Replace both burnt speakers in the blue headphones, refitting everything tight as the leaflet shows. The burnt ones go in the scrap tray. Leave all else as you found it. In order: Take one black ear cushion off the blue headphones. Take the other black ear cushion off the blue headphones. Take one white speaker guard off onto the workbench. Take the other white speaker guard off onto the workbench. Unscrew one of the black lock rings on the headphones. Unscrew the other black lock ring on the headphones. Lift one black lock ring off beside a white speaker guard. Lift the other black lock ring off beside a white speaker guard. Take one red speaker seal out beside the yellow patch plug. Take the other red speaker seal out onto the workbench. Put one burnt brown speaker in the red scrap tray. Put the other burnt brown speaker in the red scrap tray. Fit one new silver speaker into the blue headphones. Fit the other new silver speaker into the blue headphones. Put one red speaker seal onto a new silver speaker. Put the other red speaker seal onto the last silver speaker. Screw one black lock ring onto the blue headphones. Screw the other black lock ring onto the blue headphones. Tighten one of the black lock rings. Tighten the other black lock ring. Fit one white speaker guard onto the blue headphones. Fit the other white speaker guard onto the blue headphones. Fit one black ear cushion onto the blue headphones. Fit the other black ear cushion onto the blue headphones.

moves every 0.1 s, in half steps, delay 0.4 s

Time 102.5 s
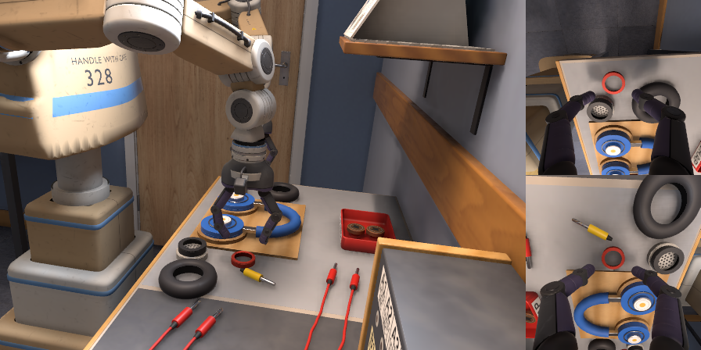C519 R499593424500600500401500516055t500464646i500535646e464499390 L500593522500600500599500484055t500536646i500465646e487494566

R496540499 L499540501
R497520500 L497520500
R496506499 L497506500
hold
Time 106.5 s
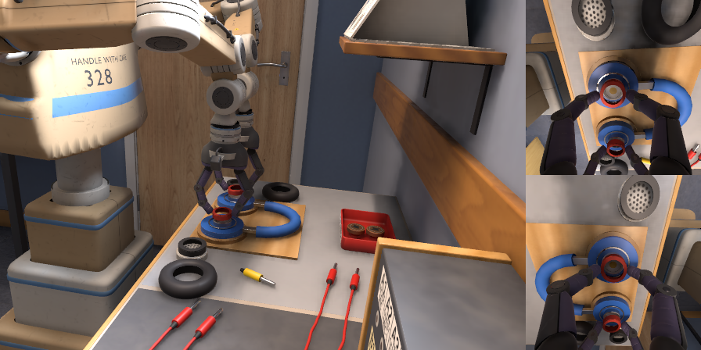C519 R487592449500600500401500516038t500473646i500528646e467499405 L492592482500600500599500484038t500527646i500472647e487496529

R499504501i500499500 L497504500i500501500
R499504501 L499502501
Rt500499500i500501500 L499502501t500501500i500499500
R497502500t500498500i500502500 L497504500t500503500i500497500
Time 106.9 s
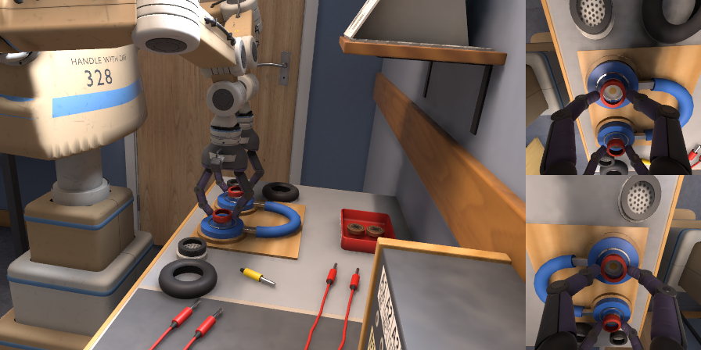C519 R487594449500600500401500516038t500473646i500528646e467500405 L492593482500600500599500484038t500527646i500472647e487497529

R497504500 L497504500
R497506500 L497506500
R497504500t500496500i500504500 L499504501t500505500i500496500
R497502500 L499502501
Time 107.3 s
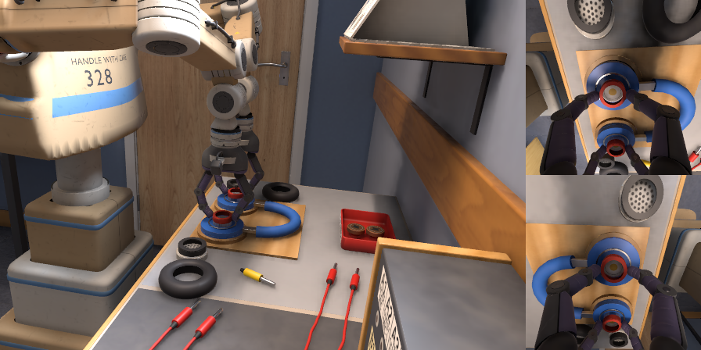C519 R487595449500600500401500516039t500473646i500529646e467501405 L492595482500600500599500484039t500527646i500472647e487498529

Rt500496500 Lt500504500
hold
Rt500498500
hold
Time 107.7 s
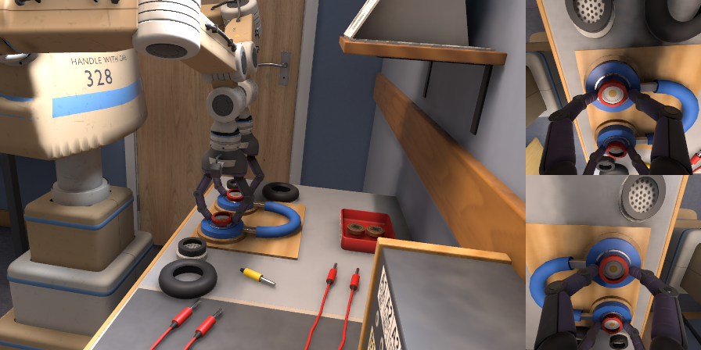C519 R487596449500600500401500516046t500469646i500531646e467502405 L492596482500600500599500484047t500532646i500468647e487499528

hold
R499488501t500494500i500506500 L497488500t500506500i500494500
R496478496 L497478506
R482468469 L497470527
R466466440 L494468550
R454478418 L495476569
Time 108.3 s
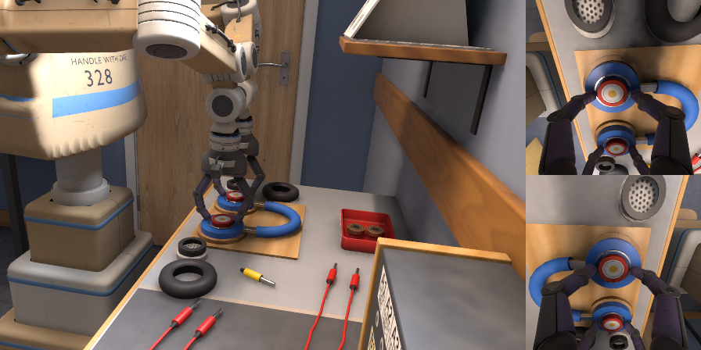C519 R487596449500600500401500516051t500466646i500533646e467502405 L492596482500600500599500484051t500534646i500466647e487499528

R452494411 L492490581
R458510425 L494498585e503492572
R469516446 L494504582
R482512472 L495510564
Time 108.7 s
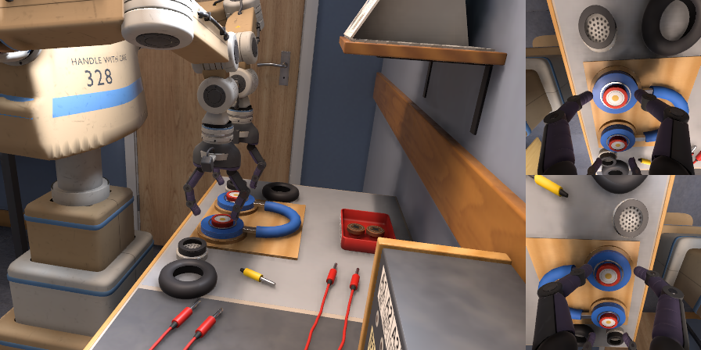C519 R482590440501600500401501516062t500460646i500539646e466498398 L491590489500600499599500484062t500540646i500461647e488495534

L497514544
L498510523
R497498500
R497498500
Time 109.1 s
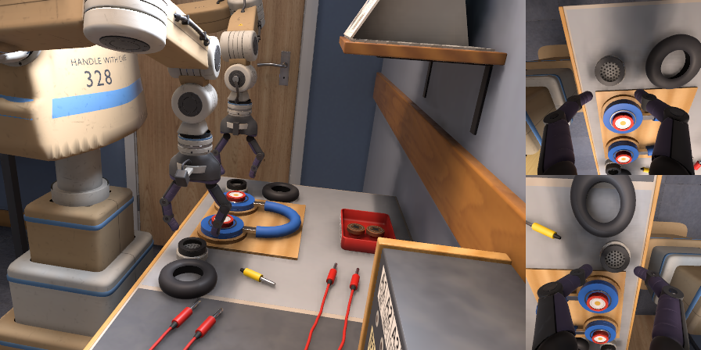C519 R475593426500600500401500516062t500460646i500539646e461499382 L490591505500600500599500484063t500540646i500461647e489493550

hold
L497498500
hold
hold
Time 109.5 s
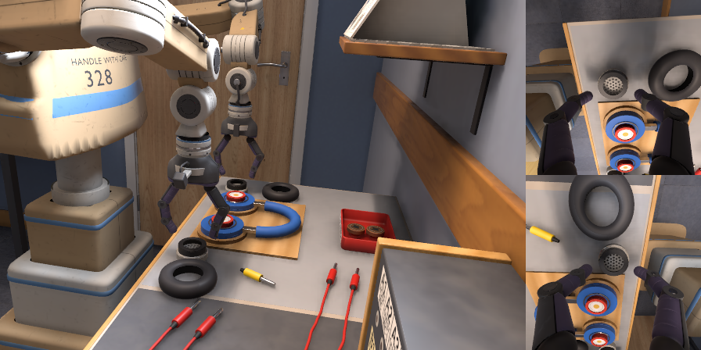C519 R475593426500600500401500516062t500460646i500539646e461499381 L490593509500600500599500484063t500540646i500461647e489495555

R497514500 L497514503
R497530500 L497530503
R499534501 L499534504
R497526500 L497526503
R497512500 L499514501
hold
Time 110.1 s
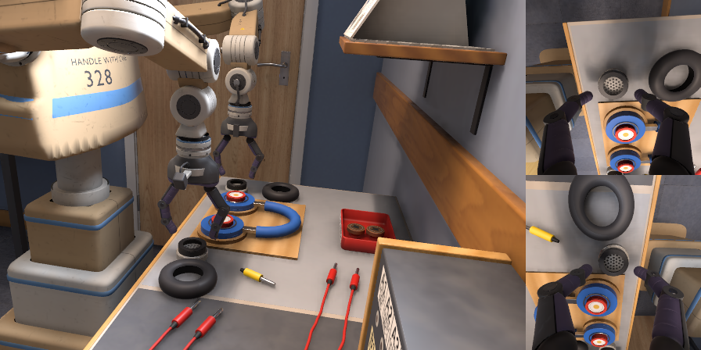C519 R475594426500600500401500516062t500460646i500539646e461500381 L490594510500600500599500484063t500540646i500461647e489495555

R497498500
Rt500506500i500494500 L497496500t500494500i500506500
Rt500503500i500495500 Lt500497500i500505500
Rt500514498i500479496 Lt500486498i500521496
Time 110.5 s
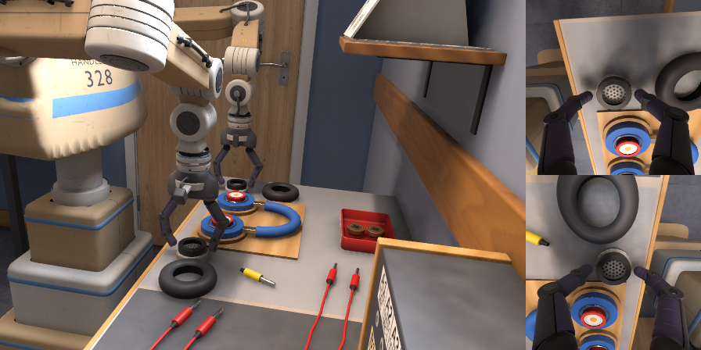C519 R475600426500600500401500516062t500460646i500539646e462504382 L490600510500600500599500484063t500540646i500461647e490500555

Rt500505500i500495500 Lt500495500i500505500
Rt500501501i500499501 Lt500499500
Rt500514497i500481495 Lt500486497i500520495
Rt500527492i500461485 Lt500473491i500539484
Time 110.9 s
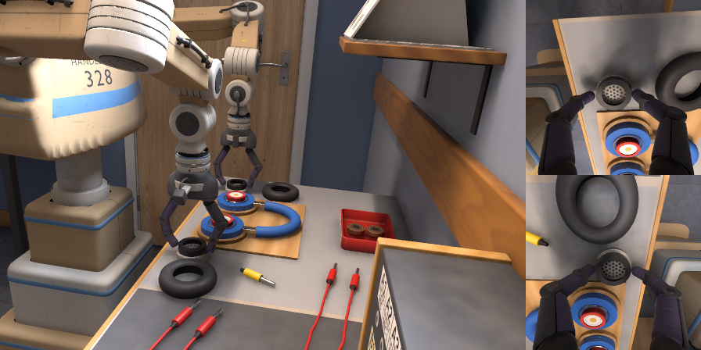C519 R475600426500600500401500516054t500464646i500535646e462504382 L490600510500600500599500484054t500536646i500465647e490500555

Rt500534486i500452476 Lt500465486i500548475
Lt500466487i500547477
Rt500535486i500452476 Lt500465486i500548476
Ri500452476
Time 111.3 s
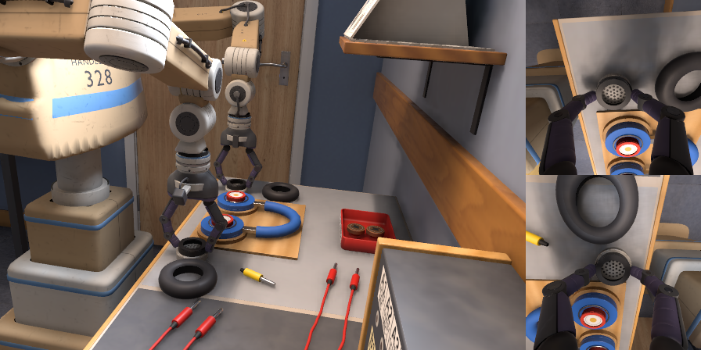C519 R475600426500600500401500516047t500467646i500531646e462504382 L490600510500600500599500484047t500533646i500469646e490500555

Rt500534487
Rt500533487i500453477
R499494501 L499494501
R499472501e499474501 L499472501
R500450506500498500500 L498450496500494500500
R514446532500490500500 L498446470500472500500
R531454563500482500500 L500456445500448500500
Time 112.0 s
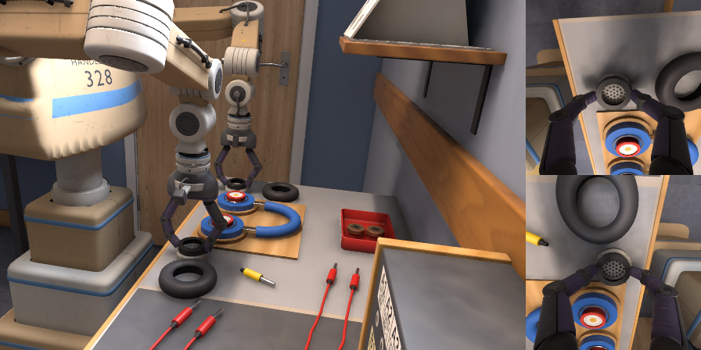C519 R475600426500600500401500516045t500469645i500530646e462504382 L490600510500600500599500484045t500532645i500470646e490500555

R542474584500478500500 L502474425500436500500e499492431
R545492589500478500500 L502488416500432500500
R536508573500478500500 L502498416500432500500
R526516552501478499500 L501504421500432500500
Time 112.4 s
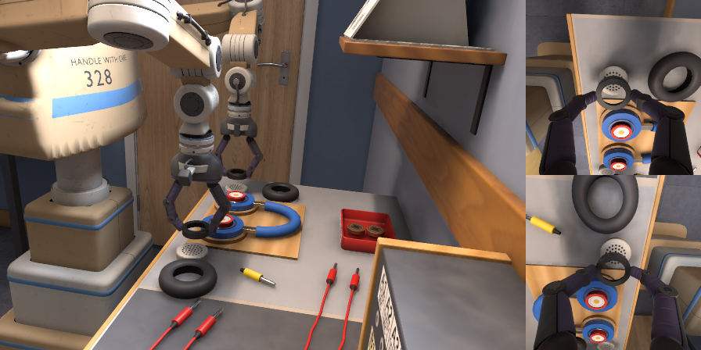C519 R477591430500600500401500512045t500469645i500530646e462498384 L490591506500600500600500497045t500532645i500470646e489495554

R512512525501486499500 L500510439499434499500
L499514458499436499500e495520462
R499498501 L499510480499458499500e497508480
hold
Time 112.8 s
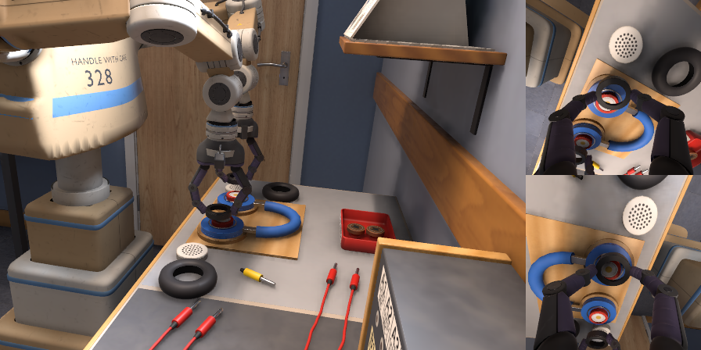C519 R485591446499600499400499496045t500469645i500530646e466497401 L491590490500600500590500544045t500532645i500470646e489496539

hold
L497498503
hold
hold
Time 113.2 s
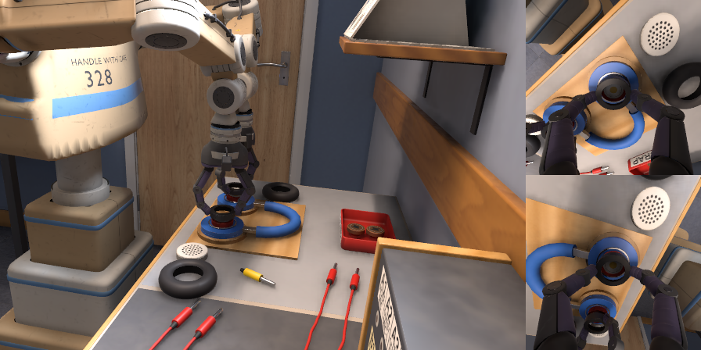C519 R487592448500600500400500492045t500469645i500530646e467498405 L492592482500600500568500573045t500532645i500470646e487499530

R497500500 L497500500
R497504500 L499504499
R497506500 L499506499
R497504500500492500500 L499504501500492500500
R497504500500454500500 L499504501500454500500
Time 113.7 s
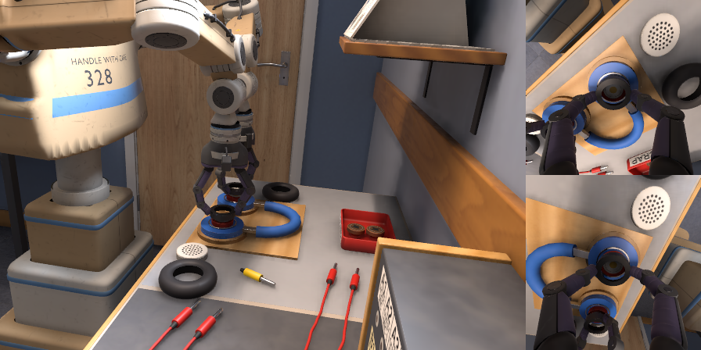C519 R487592449500600500400500492045t500469645i500530646e467498405 L492592482500600500568500573045t500532645i500470646e487499530

R497502500500414500500 L500502503500414500500e499506499
R497500500501390499500 L499500504500390500500e500502500
R499500499501384499500 L497500503500384500500e499500499
R499500499500384500500 L497500503500384500500e501506501
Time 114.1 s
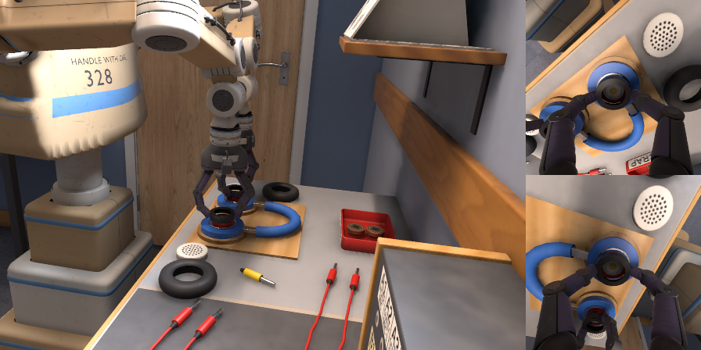C519 R487594449500600500401500487045t500469645i500530646e467499405 L492594482500600500565500576045t500532645i500470646e487500530

R497502500500386500500 L497502503500386500500e500504500
R499498501501386499500 L499500501500386500500
R499500501501394499500 L497500500500394500500
R499500499500432500500 L499500501500432500500
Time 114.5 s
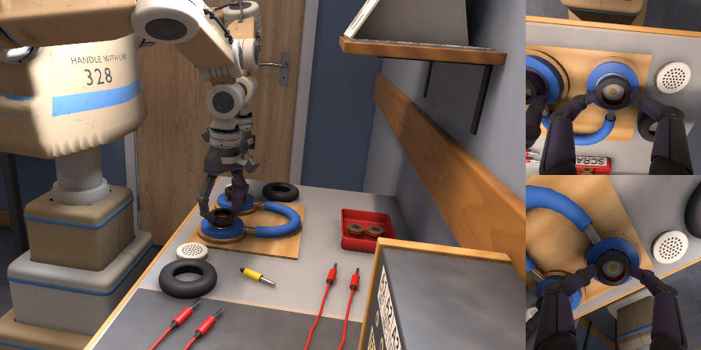C519 R486595448500600500438500421045t500469645i500530646e467495407 L492595482500600500493500600045t500532645i500470646e488501530

R499498499500472500500 L499498501
L497498500500496500500
hold
L497498500
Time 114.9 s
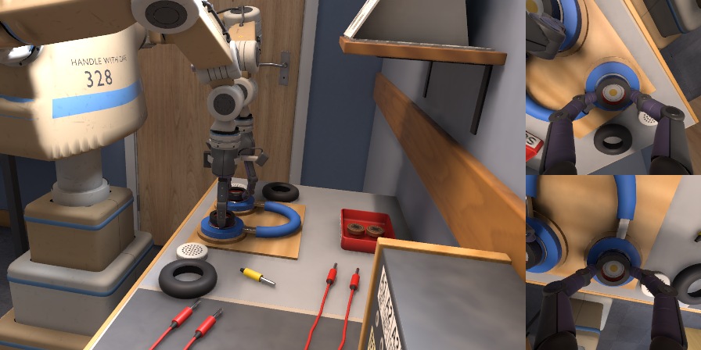C519 R487595449500600500510500401045t500469645i500530646e466492409 L492595483500600500426500567045t500531645i500470646e488504531

R499502501 L497502500
R499506501499508499500 L497506500499508499500
R497506500499546499500 L499504501499544499500e497490494
R497500500500588500500 L497500500500586500500
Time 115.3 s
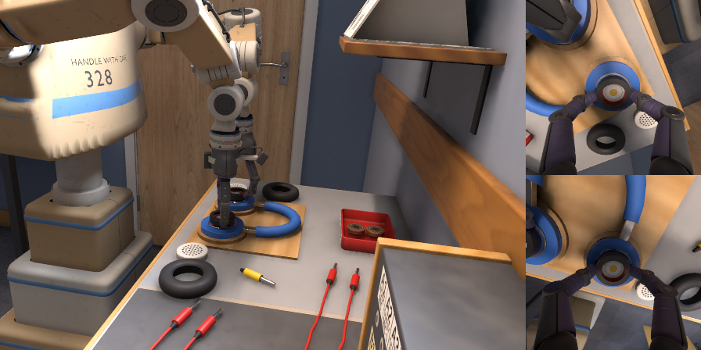C519 R487595448500600500516500401045t500469645i500530646e466491410 L492595483500600500423500563045t500531645i500470646e488505531

R497500500500610500500 L497498500500610500500
R497500500500612500500 L497498500500614500500
R497500500500614500500 L496498502500614500500t500467487
R497500500500614500500 L496498502500614500500e491474486
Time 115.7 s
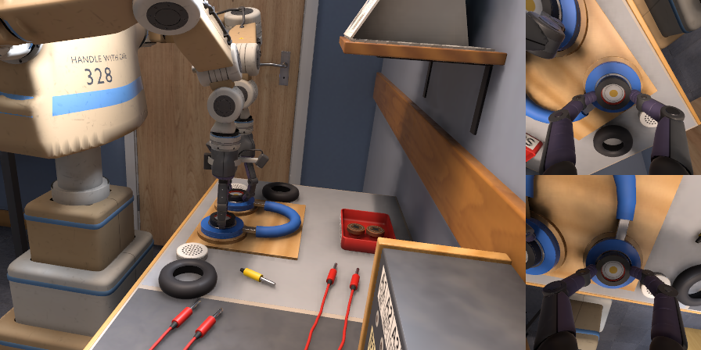C519 R487596449500600500494500400045t500469645i500530646e466492410 L492596483500600500437500578045t500531645i500469646e488504531

R497500500500614500500e503522489 L496498502500614500500
R497500500500614500500 L496498504500616500500
R497500500500614500500 L496498504500614500500
R499500499500614500500 L496498504501612499500
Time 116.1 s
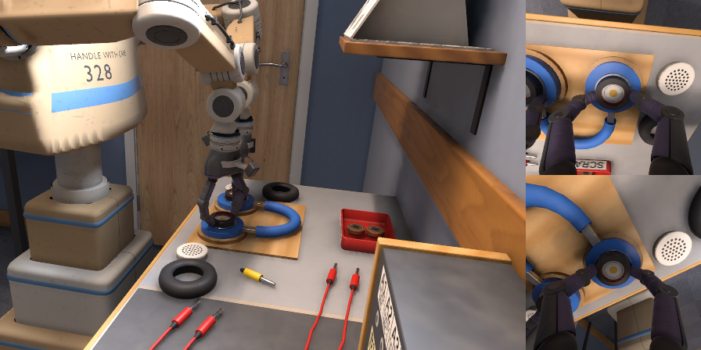C519 R487596449500600500424500435045t500469645i500530646e467497407 L492596482500600500513500599045t500531645i500469646e487500529

R499500499500612500500e501506499 L496498504501612499500
R499500499500614500500 L497498506501614501500
R499500499497616500500e502500504 L499498507501616501500e498498496
R497500497499616501500e500500503 L499498504500616500500
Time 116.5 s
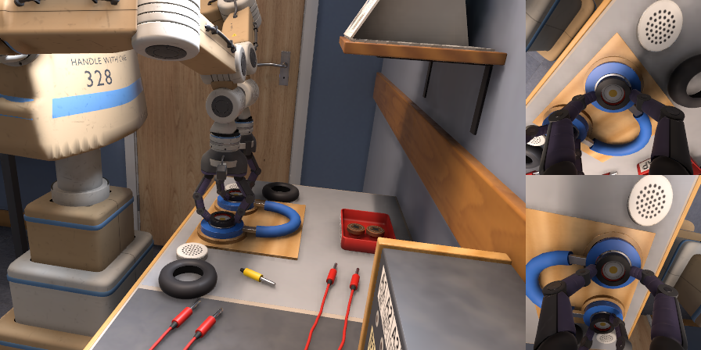C519 R487596449500600501401500512045t500469645i500530646e467502405 L492596482500600500582500558045t500531645i500469646e486494527

R497498497500612500500e500498503 L500498506500614500500e502504504
R498500496500616500500 L499498504501616499500
R498500496500616500500e501504501 L499498504501614499500e501504501
R498498496499616501500e500494506 L499498504501614499500e503506503
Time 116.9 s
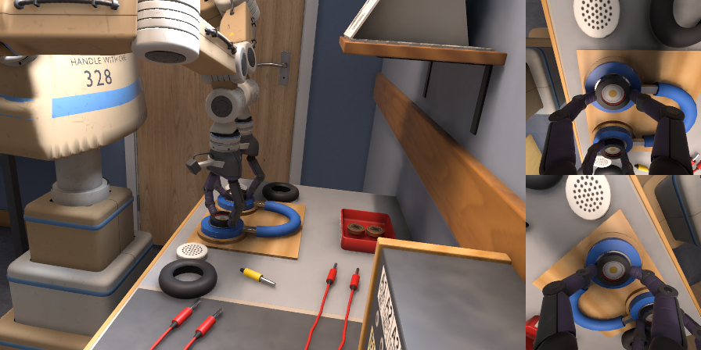C519 R487596449500600500440500580045t500469645i500531646e467504405 L492596482500600500598500480045t500531645i500469646e484491525

R497498497499614501500e503498503 L499498504500614500500
R498500496500614500500t500525492i500462485e500506500 L500498503500614500500t500475492i500538485e502502504
R498500496499614499500t500509498i500486497e503506500 L500498503500614500500t500491498i500514497
R497498497500606500500t500499500i500501500e500500503 L500498503500606500500t500501500i500499500e500504500
